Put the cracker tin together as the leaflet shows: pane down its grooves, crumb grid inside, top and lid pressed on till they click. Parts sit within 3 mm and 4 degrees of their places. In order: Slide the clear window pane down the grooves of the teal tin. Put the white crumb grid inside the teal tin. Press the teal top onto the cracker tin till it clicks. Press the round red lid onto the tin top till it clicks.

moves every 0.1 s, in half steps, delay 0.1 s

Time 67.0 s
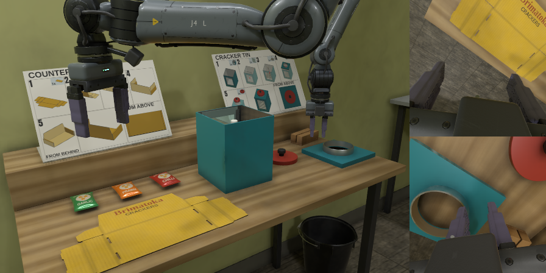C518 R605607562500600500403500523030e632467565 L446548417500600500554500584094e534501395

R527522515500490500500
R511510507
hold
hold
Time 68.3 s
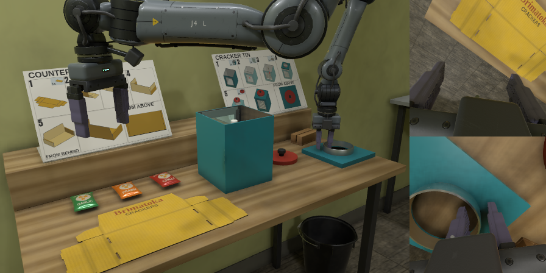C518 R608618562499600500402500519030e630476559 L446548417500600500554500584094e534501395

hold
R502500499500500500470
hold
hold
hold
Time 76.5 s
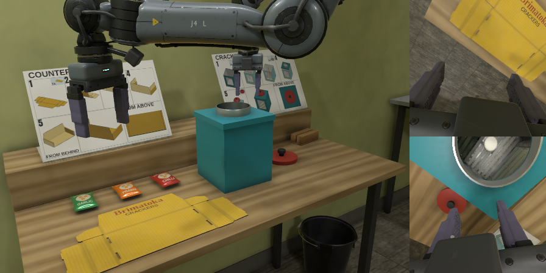C518 R537559539500600500402500520054e595448561 L446548417500600500554500584094e534501395

R585548547
R573564541
R560578534
R550592527
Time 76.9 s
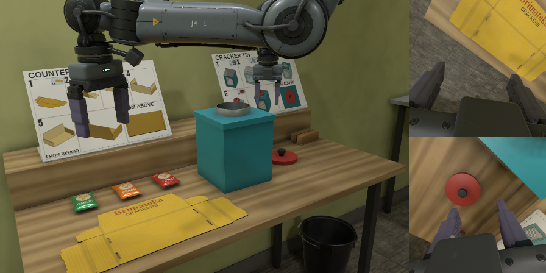C518 R554572548500600500402500519054e607454565 L446548417500600500554500584094e534501395

R539598524
R533602519e496552472
R530600518e490554467
R528594517e493556462
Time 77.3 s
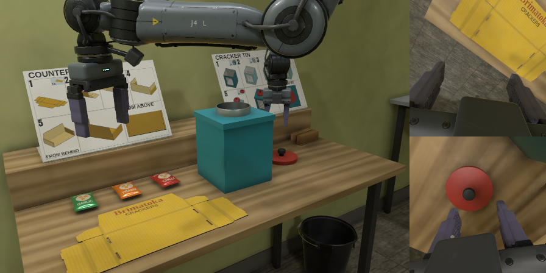C518 R562595553500600500402500519054e607466559 L446548417500600500554500584094e534501395

R527584515e494554460
R520560511
R511536507
R503514503
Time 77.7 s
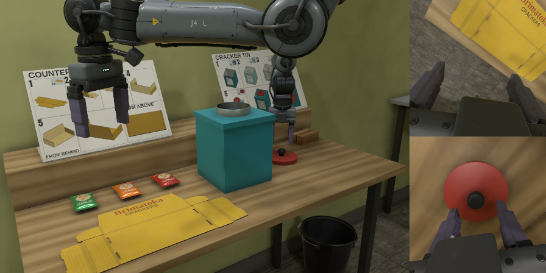C518 R566609555500600500402500520054e605475552 L446548417500600500554500584094e534501395

R500504500
R500500500
hold
R500500500
R499508496
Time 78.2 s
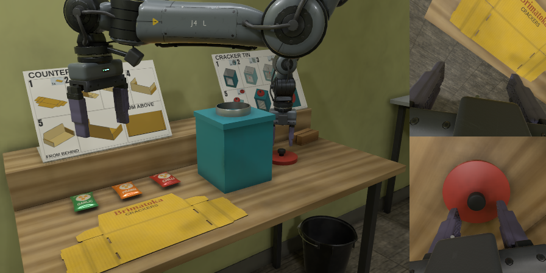C518 R567610555500600500402500520054e606476551 L446548417500600500554500584094e534501395

R500516492
R501528489
R500536492
R500532492
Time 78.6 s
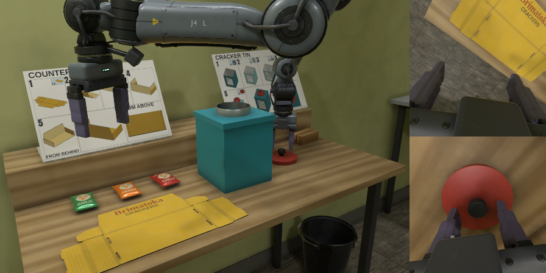C518 R567614554500600500402500519054e604479548 L446548417500600500554500584094e534501395

R499520498
R501510502
hold
hold
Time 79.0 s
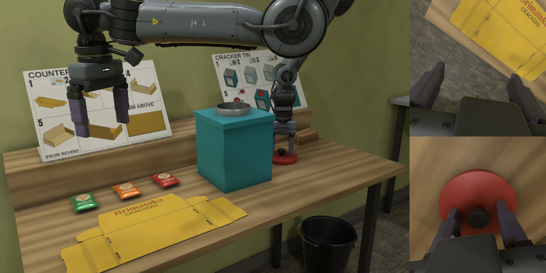C518 R567618553500600500402500520054e603483542 L446548417500600500554500584094e534501395

R501500502500500500460
R501500502500500500460
R500500500500500500460
hold
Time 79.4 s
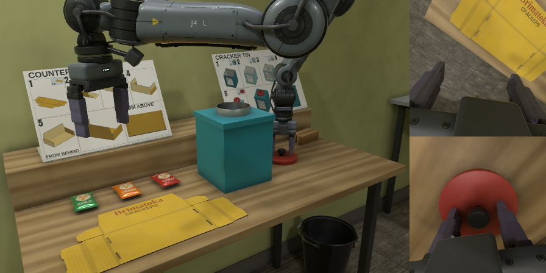C518 R567618553500600500402500519054e603483542 L446548417500600500554500584094e534501395

hold
R500500500500500500460
hold
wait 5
R500486500
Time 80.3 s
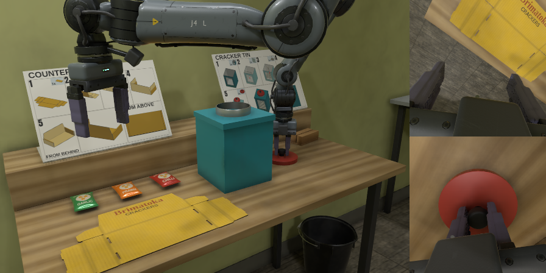C518 R567618553500600500402500520028e603483542 L446548417500600500554500584094e534501395

R500470500
R496444501
R495422497
R490406495
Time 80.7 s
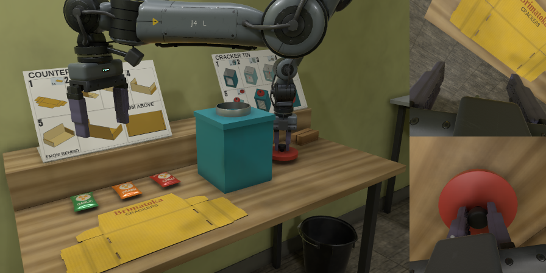C518 R566611553500600500402500520028e605478550 L446548417500600500554500584094e534501395

R486400489e517430556
R481396487e512430547
R481394487e513436538
R481396487e514440531
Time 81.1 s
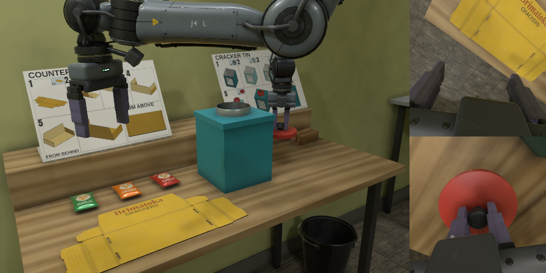C518 R563586551500600500402499519028e611459564 L446548417500600500554500584094e534501395

R481398485e510442526
R473400481
R463404474
R449420461
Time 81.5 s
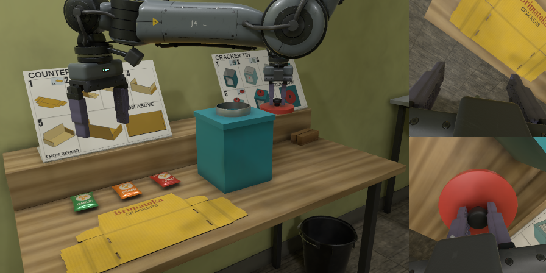C518 R558564547499600500402499520028e612448569 L446548417500600500554500584094e534501395

R433438449
R422462442
R415482440
R420494441e419504453
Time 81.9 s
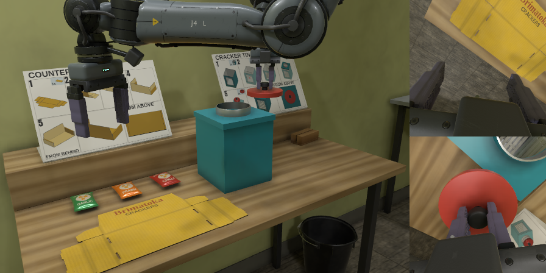C518 R542552536500600500402500520028e597446563 L446548417500600500554500584094e534501395

R429498446
R449500461
R470502476
R487500491
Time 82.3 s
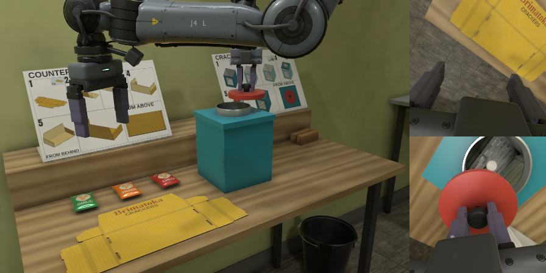C518 R530552526500600500402500520028e586447556 L446548417500600500554500584094e534501395

hold
hold
R500500500
R498500499
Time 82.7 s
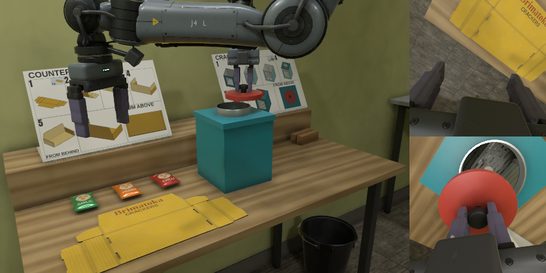C518 R528552525500600500402500520028e585447554 L446548417500600500554500584094e534501395

R489500493
R481498485
R467498474
R459502468
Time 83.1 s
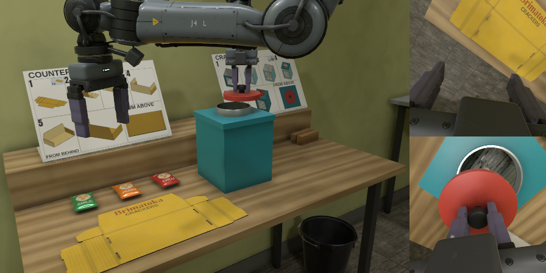C518 R525552523500600500402500520028e581448551 L446548417500600500554500584094e534501395

R467514474
R481524487
R493528496
R500526500
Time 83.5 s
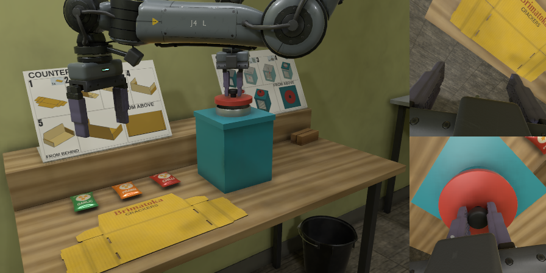C518 R519555518500600500402500520028e577451545 L446548417500600500554500584094e534501395

R500524500
R500520500
R500516500
R501516502
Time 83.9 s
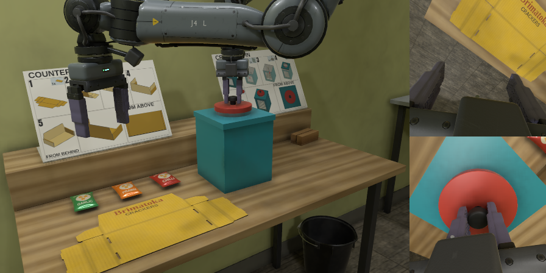C518 R519559518500600500402500519028e576453544 L446548417500600500554500584094e534501395

R501518502
hold
hold
hold
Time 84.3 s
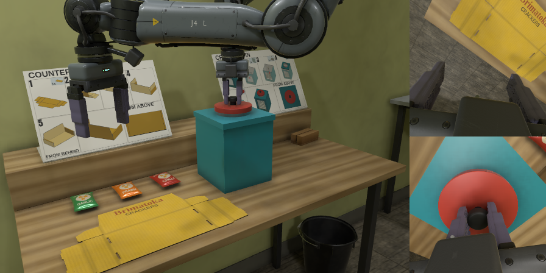C518 R519560518501600500402501520028e576453543 L446548417500600500554500584094e534501395

R500508500
R500504500
R500500500
R498498501
R498496501
hold
hold
R498498501
R498500501501500502520
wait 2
